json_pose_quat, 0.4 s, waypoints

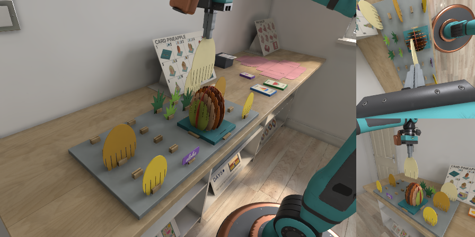R 479 171 379, 0 1 -100, -95 -32 0, 1. Camera -91 628 520, 71 -46 -53, -51 -86 6
{"arm": {"position": [0.479, 0.171, 0.379], "rotation": [0.002, -0.811, 0.585, 0.002], "gripper": 0.001}}

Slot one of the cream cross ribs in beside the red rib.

{"arm": {"position": [0.463, 0.121, 0.362], "rotation": [-0.001, -0.811, 0.585, 0.000], "gripper": 0.000}}
